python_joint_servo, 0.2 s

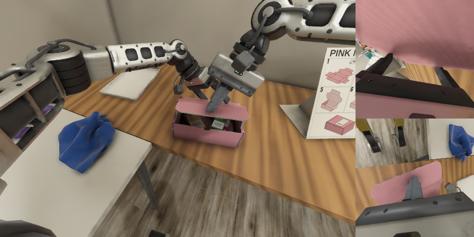R joints 109 22 -105 88 -50 71 59, 427 6 180, -20 37 -91, 7 93 36, 0. L joints 86 21 -95 62 -53 57 -9, 565 -5 104, 1 -69 -72, 60 59 -55, 110. Torso joints 336. Base. Head 14 45. Camera 119 20 431, 69 17 -71, 24 -97 0
right.servo_j([1.896, 0.387, -1.827, 1.531, -0.880, 1.231, 1.028])
right.gripper.move(0.000)
left.servo_j([1.508, 0.371, -1.655, 1.087, -0.917, 0.990, -0.157])
left.gripper.move(0.110)
torso.move(0.336)
base.move(0.000, 0.000, 0.000)
head.move(0.245, 0.786)

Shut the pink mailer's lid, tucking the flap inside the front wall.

right.servo_j([1.881, 0.367, -1.807, 1.446, -0.826, 1.320, 0.979])
left.servo_j([1.507, 0.371, -1.655, 1.086, -0.915, 0.993, -0.154])
